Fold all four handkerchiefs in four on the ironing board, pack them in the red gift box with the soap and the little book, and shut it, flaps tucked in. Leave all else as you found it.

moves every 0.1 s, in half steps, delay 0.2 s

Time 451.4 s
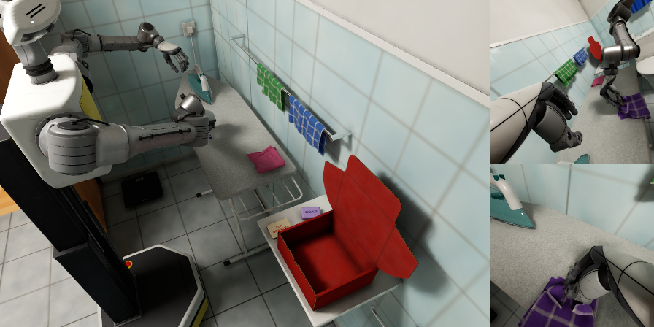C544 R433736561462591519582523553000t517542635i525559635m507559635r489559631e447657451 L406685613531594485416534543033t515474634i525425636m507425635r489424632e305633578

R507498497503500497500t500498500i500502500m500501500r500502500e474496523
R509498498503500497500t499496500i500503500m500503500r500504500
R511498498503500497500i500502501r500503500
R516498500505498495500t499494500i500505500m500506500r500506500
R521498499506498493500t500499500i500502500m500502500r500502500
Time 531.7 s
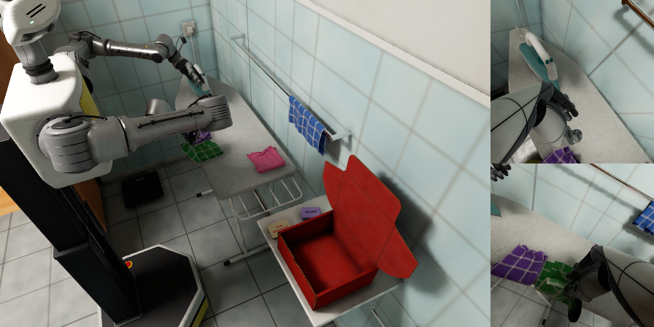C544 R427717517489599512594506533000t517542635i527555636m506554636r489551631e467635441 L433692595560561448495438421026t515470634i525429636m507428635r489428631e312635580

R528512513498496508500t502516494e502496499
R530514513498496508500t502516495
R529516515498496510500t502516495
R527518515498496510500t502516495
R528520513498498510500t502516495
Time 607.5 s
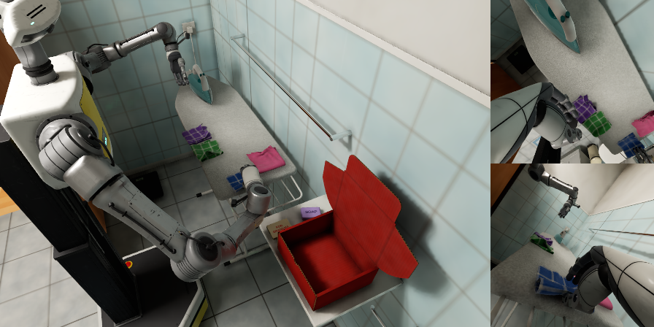C544 R488737470491585552485447584023t515530634i525569635m507570635r489569632e458680351 L417685589536538415515407466022t515469634i525431636m507430635r489430631e321651579

Rt501503500i500496500m500495500
R499500496498496500500t501503500i500495500m500495500r500496500
R499500494496496499500t500503500m500496500
Rt501504500i500496500m500496500r500496500
R499500496498498500500t501504500i500495500m500495500r500494499
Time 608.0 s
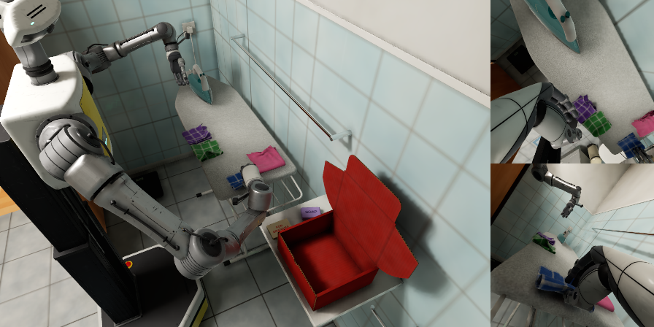C544 R488737470490587549481450585009t516535634i525561635m507561635r489562632e461678352 L417685589536537415515407466022t515469634i525431636m507430635r489430631e321651579

Rt501504500i500495500m500495500r500494499
R499500496t501504501i500494500m500495500r500494500
Ri500494499m500495500r500496500
Rt501506500m500495500r500496500
Rt501507499
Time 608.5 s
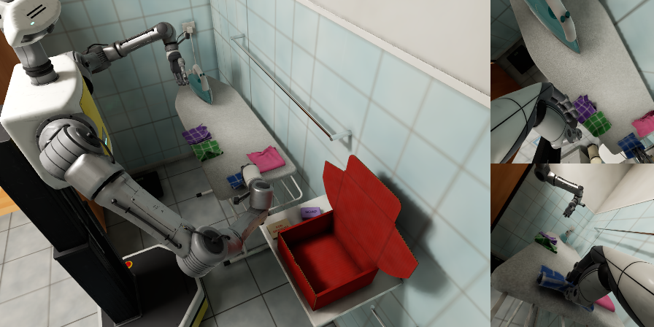C544 R488737470490587548481451585001t517539635i526556636m507556636r489554632e461677352 L417685589536537415515407466022t515469634i525431636m507430635r489430631e321651579

Rt502511497i498495498m500496498
Rt502518495i497491497m499494497
Rt503522493i497489496m499492496
Rt503521493
Rt503521493
Rt503521493i496490496
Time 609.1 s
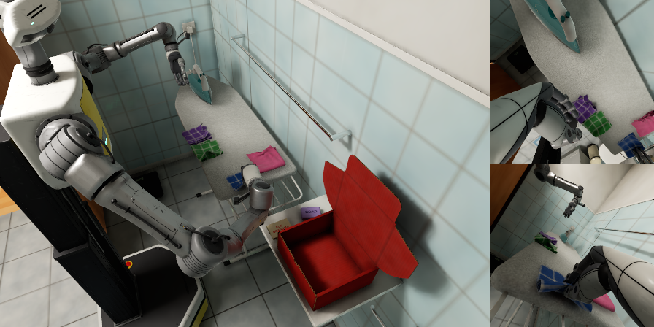C544 R488737470490587548481451585000t517539636i526554636m507554637r489551631e461677352 L417685589536537415515407466022t515469634i525431636m507430635r489430631e321651579

Rt503521493
Rt503521493
R499498498t503521493
R499494498t503521493
R499490496498498500500t503521493
R499480496t503521493
R499468496496500501500t503521493
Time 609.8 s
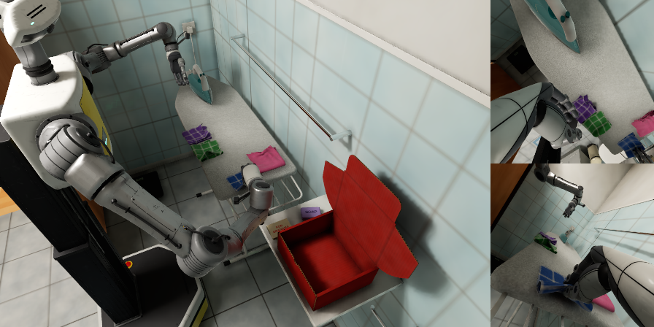C544 R488736470490587547480451585000t517539636i525553635m507554637r489551631e462676351 L417685589536537415515407466022t515469634i525431636m507430635r489430631e321651579

R499456494t503521493
R501448494494502499500t503521493
R501442494492506498500t503521493
R503436495492512498500t503521493
R504438493492514500500t503521493
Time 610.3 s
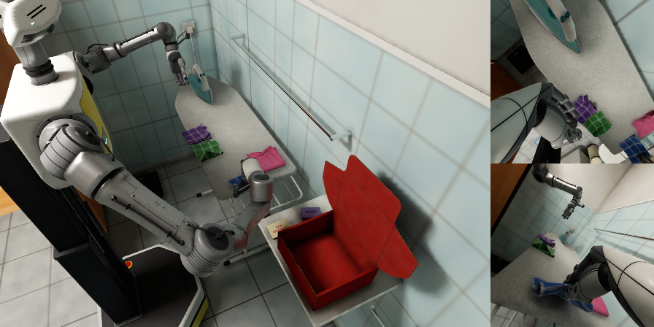C544 R488724469491590543482456588000t517539636i525553635m507554637r489551631e468665348 L417685589536537415515407466022t515469634i525431636m507430635r489430631e321651579

R506442493492514500500t503521493
R506450491492518500500t503521493
R506458491494522501500t503521493
R507464487496524501500t503521493
R509468486496524501500t503521493
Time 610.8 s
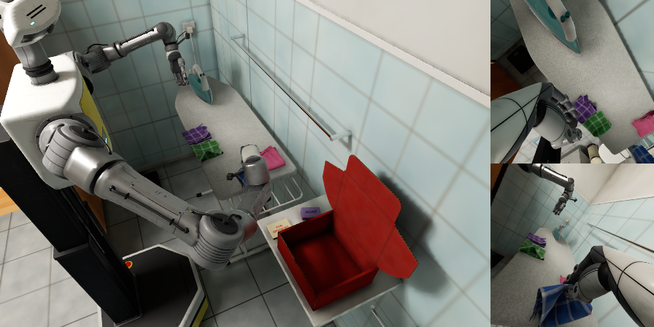C544 R490710468497593537494463593000t517539636i525553635m507554637r489551631e476646343 L417685589536537415515407466022t515469634i525431636m507430635r489430631e321651579

R510468482496526501500t503521493
R511468480496526501500t503521493
R513470478496526501500t503521493
R514474476496526501500t503521493e528398548
R517476471496526501500t503521493e522402548 Le524504504
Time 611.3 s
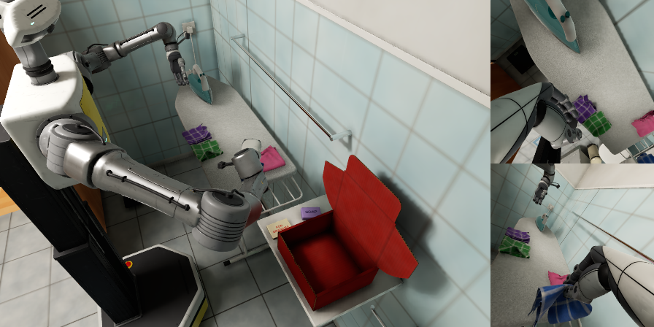C544 R493702464504594533517467593000t517539636i525553635m507554637r489551631e480624344 L417685589536538415515407466022t515469634i525431636m507430635r489430631e321651579

R517476469494526501500t503521493e516418547
R518482467493526503500t503521493e511432540
R518484465494526501500t503521493e509438539
R521486464494526501500t503521493e507448539
R521490464494526501500t503521493e505462530
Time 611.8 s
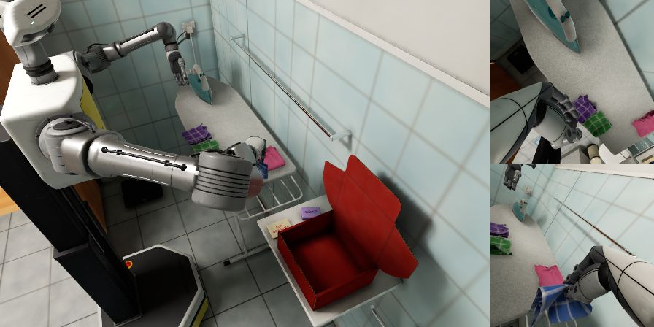C544 R499695456511596527541471586000t517539636i525553635m507554637r489551631e482603348 L417685589536537415515407466022t515469634i525431636m507430635r489430631e321650579

R517496469496522501500t503521493
R512500474496518499500t503521493
R509500479498512500500t503521493
R505500487498506500500t503521493e509502516
R502502492t503521493
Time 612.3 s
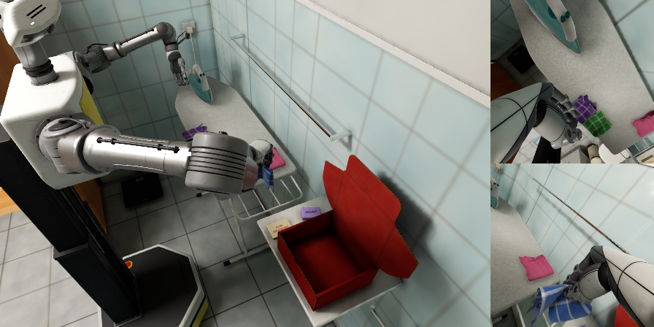C544 R504694449515597522556474579000t517539636i525553635m507554637r489551631e480596348 L417685589536538415515407466022t515469634i525431636m507430635r489430631e321651579

R499502494500502500500t503521493
Rt503521493
Rt503521493
Rt503521493
Rt503521493
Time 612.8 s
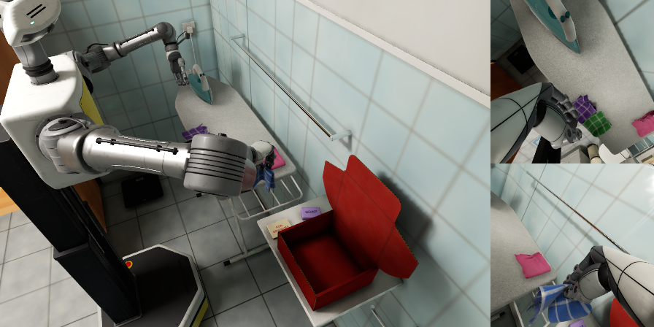C544 R504694448515597521558474577000t517539636i525553635m507554637r489551631e480597346 L417685589536538415515407466022t515469634i525431636m507430635r489430631e321650579

Rt503521493
Rt503521493
R499500494500502500500t503521493e510506521
R502498490500504500500t503521493e508508518
R506498485500508500500t503521493e507506514
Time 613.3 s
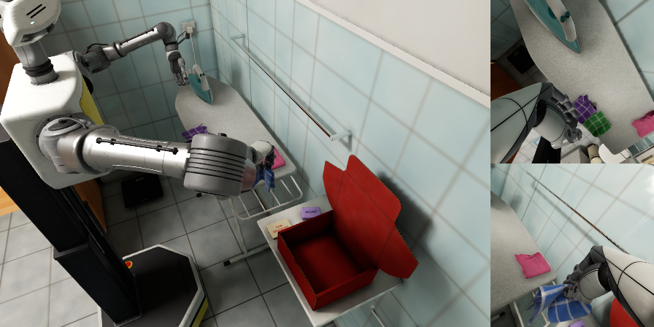C544 R504694448515597521558474577000t517539636i525553635m507554637r489551631e480597346 L417685589536537415515407466022t515469634i525431636m507430635r489430631e321651579

R509496479500512500500t503521493e506506510
R512496476500514500500t503521493e506506512
R515494473500518498500t503521493e506504512
R518494467500522498500t503521493e504502507
R521492464500524500500t503521493e503504505
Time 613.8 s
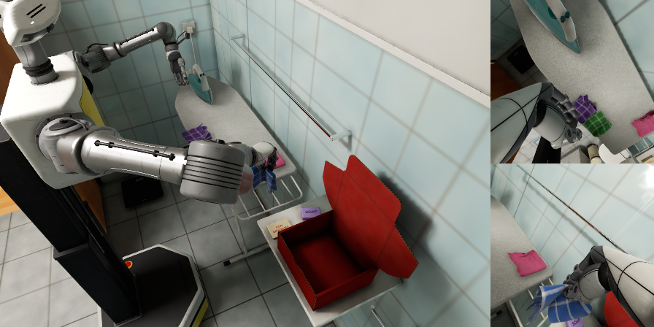C544 R507692444518597519566474570000t517539636i525553635m507553637r489551631e478598342 L417685589536538415515407466022t515469634i525431636m507430635r489430631e321651579

R522492460500526500500t503521493e503506505
R524492458500528500500t503521493e503506503
R526492457500530500500t503521493e506498510
R525494456498530500500t503521493
R526494457499530498500t503521493
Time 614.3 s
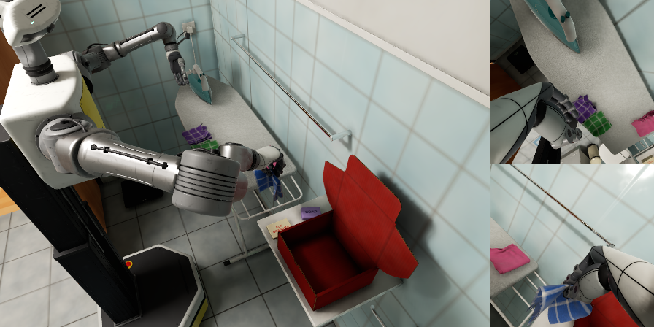C544 R514690434521597514582475552000t517539636i525553635m507553637r489551631e476599337 L417685589536538415515407466022t515469634i525431636m507430635r489430631e321650579

R526494457499530498500t503521493
R525496454500530498500t503521493
R525496454500530500500t503521493e511494521
R525498456500530500500t503521493e514492526
R526498459498530500500t503521493e517496533
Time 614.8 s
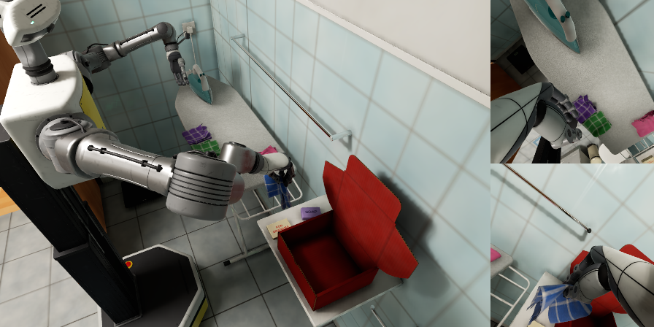C544 R522688423524597508593474528000t517539636i525553635m507553637r489551631e474597335 L417685589536537415515407466022t515469634i525431636m507430635r489430631e321650579

R526500457499530498500t503521493e516500528
R526502457499530498500t503521493e516502526
R527502455499530498500t503521493e518502529
R527502455498530500500t503521493e518500529
R527502453498530500500t503521493e517502531
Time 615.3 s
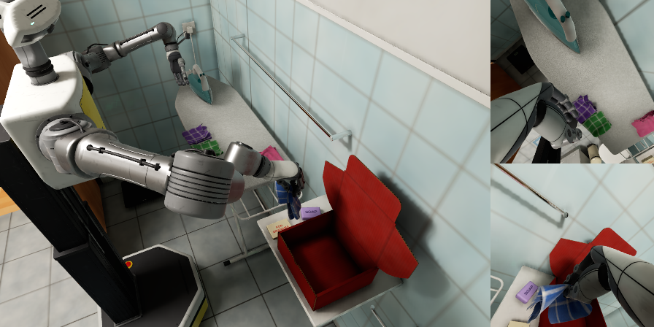C544 R528688413526596501596474504000t517539636i525553635m507553637r489551631e474596336 L417685589536537415515407466022t515469634i525431636m507430635r489430631e321651579

R527502455499530498500t503521493e518504529
R529502455499528498500t503521493e518504529
R529502455499528498500t503521493e520504536
R529502455500530498500t503521493
R527502455500530498500t503521493
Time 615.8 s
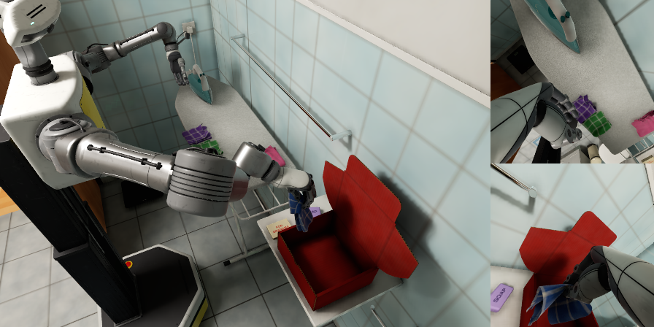C544 R536688402526596493594473479000t517539636i525553635m507553637r489551631e475596337 L417685589536538415515407466022t515469634i525431636m507430635r489430631e321650579

R527504453499530498500t503521493
R525504454499530498500t503521493
R525504456499530498500t503521493
R525504456498530500500t503521493e523508542
R525506456498530500500t503521493e521506540
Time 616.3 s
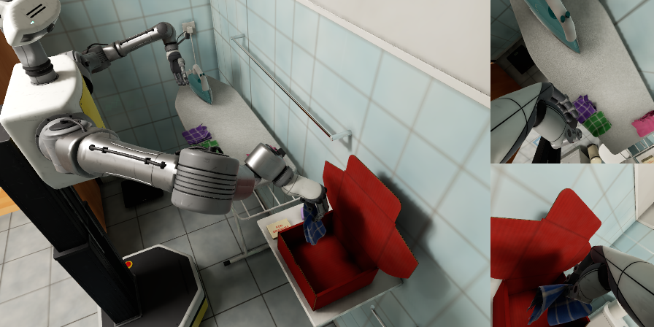C544 R544689390525596486584472454000t517539636i525553635m507553637r489551631e477598339 L417685589536538415515407466022t515469634i525431636m507430635r489430631e321650579

R524506458499530498500t503521493e521510540
R522508460499528498500t503521493e523516542
R522514458497530497500t503521493e524522545
R523524454497530497500t503521493e526530547
R523536456497528497500t503521493e527536551
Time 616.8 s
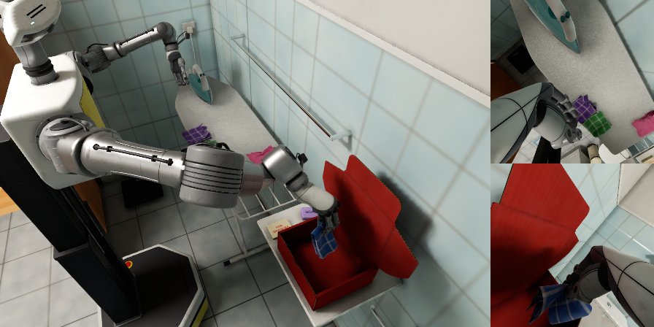C544 R550690379521595479569470434000t517539636i525553635m507553637r489551631e479600344 L417685589536538415515407466022t515469634i525431636m507430635r489430631e321650579

R520542459495528497500t503521493
R514546468495528497500t503521493
R507548477497524497500t503521493
R506550485497518497500t503521493
R502550490497510497500t503521493
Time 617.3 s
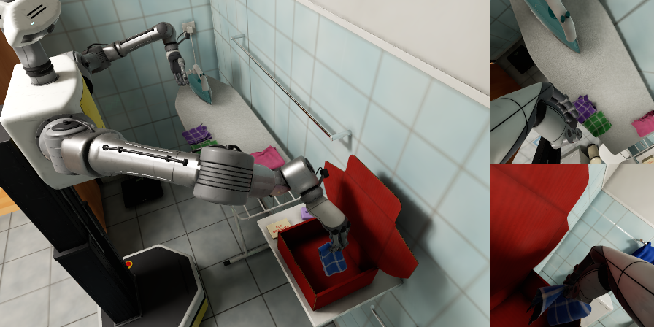C544 R556702369516594470547466418000t517539636i525553635m507553637r489551631e484609351 L417685589536538415515407466022t515469634i525431636m507430635r489430631e321651579

R500548492497506497500t503521493
R499544494497504497500t503521493
R499538496t503521493e512540544
R497532495499502498500t503521493e509534539
R499522498t503521493e508524537
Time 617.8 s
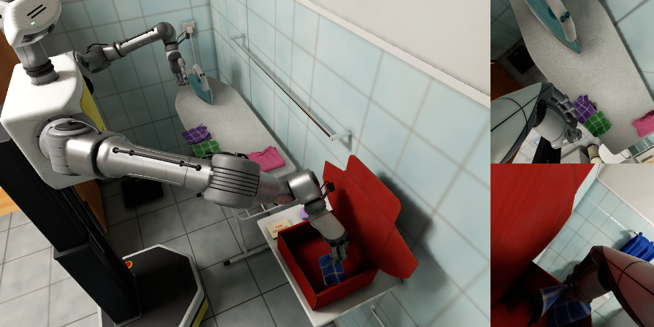C544 R556713368516593467541463416000t517539636i525553635m507553637r489551631e486619357 L417685589536538415515407466022t515469634i525431636m507430635r489430631e321651579

R499514498t503521493e507524530
R499508498500500500500t503521493e506518528
Rt503521493
Rt503521493
Rt503521493
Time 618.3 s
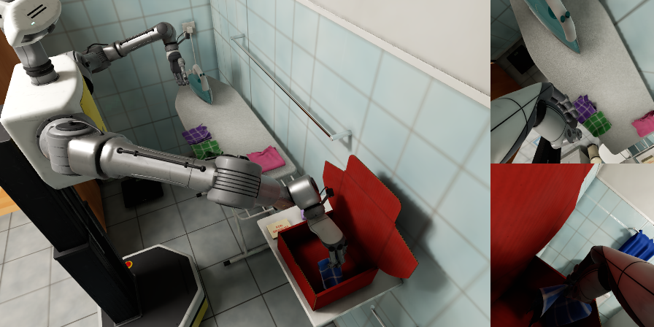C544 R557717368516593466540462416000t517539636i525553635m507553637r489551631e486622359 L417685589536538415515407466022t515469634i525431636m507430635r489430631e321650579

Rt503521493
Rt503521493
R499502496t503521493
R499504496498502500500t503521493
R501506496498506500500t503521493
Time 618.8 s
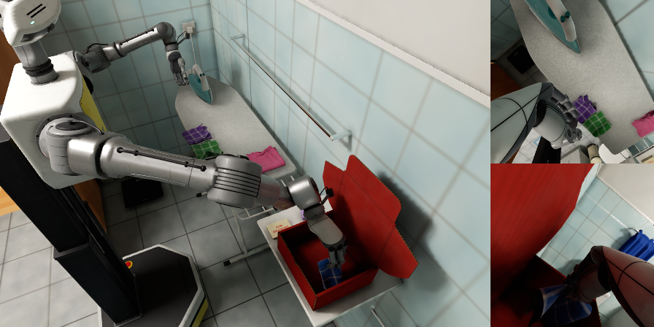C544 R557717368516593466540462416000t517539636i525553635m507553637r489551631e486622359 L417685589536537415515407466022t515469634i525431636m507430635r489430631e321650579

R503510495497508497500t503521493
R505514495495510497500t503521493
R502520499495514497500t503521493
R498520501496512499500t503521493
R493520504498506500500t503521493
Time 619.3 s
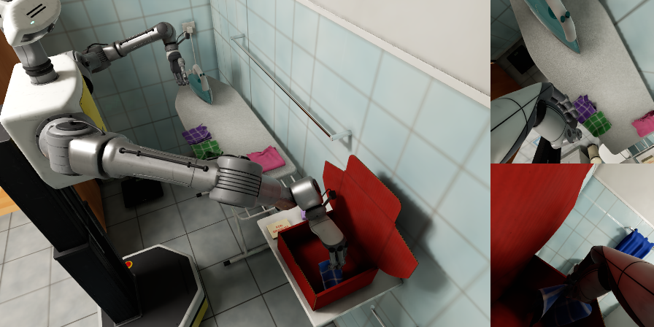C544 R558720368515591462533459415000t517539636i525553635m507553637r489551631e487627365 L417685589536538415515407466022t515469634i525431636m507430635r489430631e321650579

R492520508t503521493
R487522511t503521493
R486520515502500500500t503521493
R486520517506498501500t503521493
R488520516508498502500t503521493
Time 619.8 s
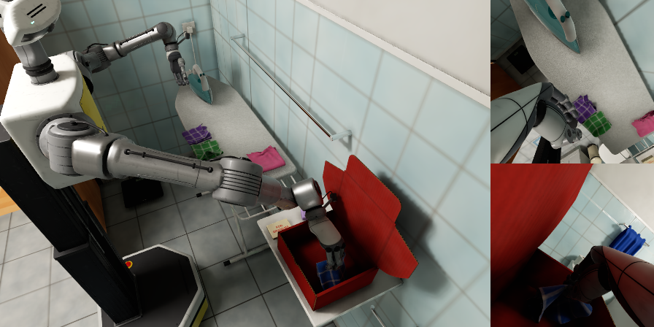C544 R556726371513591461530458414000t517539636i525553635m507553637r489551631e487632369 L417685589536538415515407466022t515469634i525431636m507430635r489430631e321650579

R487518511510500502500t503521493
R487518511511500505500t503521493
R487518511513498505500t503521493
R487520511513498505500t503521493e502510519
R487520511514498503500t503521493e502508519
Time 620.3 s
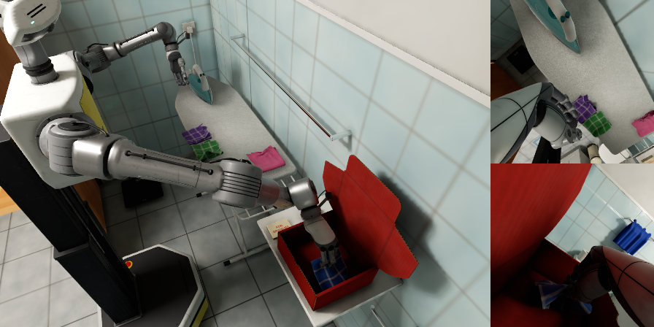C544 R553730375511594468531466411000t517539636i525553635m507553637r489551631e486633368 L417685589536538415515407466022t515469634i525431636m507430635r489430631e321650579

R489518512513498505500t503521493
R487518511515496506500t503521493
R488520509515494506500t503521493
R488520509515494506500t503521493
R489520512517494506500t503521493
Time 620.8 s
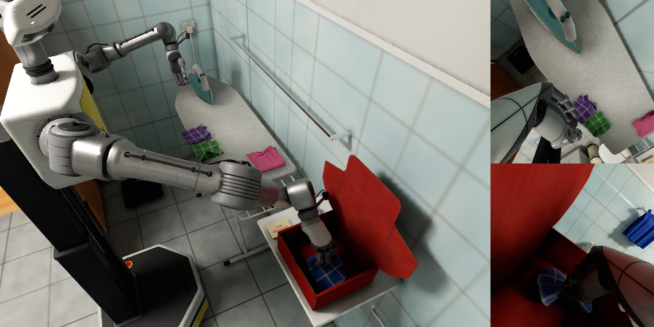C544 R550736380507598481536480409000t517539636i525553635m507553637r489551631e486633365 L417685589536537415515407466022t515469634i525431636m507430635r489430631e321650579

R491518512517494506500t503521493
R494516509513494505500t503521493
R495512505511494505500t503521493
R495510503509496504500t503521493
R496506501t503521493
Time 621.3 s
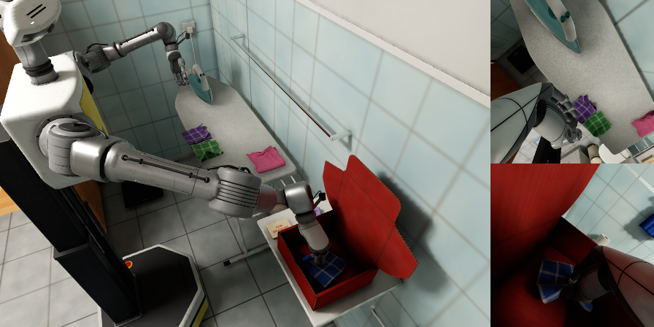C544 R548740384503600494541493409000t517539636i525553635m507553637r489551631e485633361 L417685589536537415515407466022t515469634i525431636m507430635r489430631e321650579

R496504499502498500500t503521493
Rt503521493
Rt503521493
Rt503521493
Rt503521493
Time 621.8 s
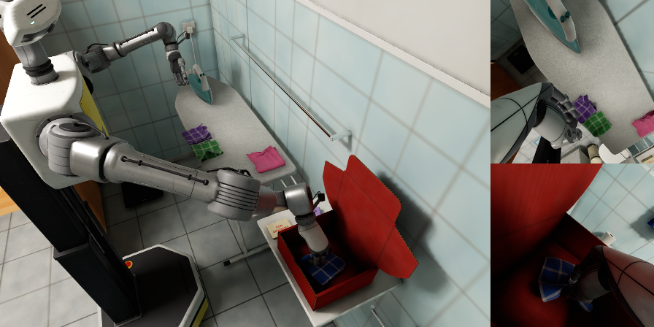C544 R547741385502600496543496410000t517539636i526553635m507553637r489551631e485634361 L417685589536538415515407466022t515469634i525431636m507430635r489430631e321650579

Rt503521493
Rt503521493
Rt502519494i498492497m499495497r500501500
Rt501511496i499499499m500500498r500505500
R499502496t501504498i499506500m500506499r500509500
Rt500501498i500510501m500507499r500508500
Rt500500499i500510500m500506499r500505500
Rt500501500i500503499m500501500r500501500
Rt500497500i499501499m500503500r500503500
Rt500498500i500499499m500501500r500502500
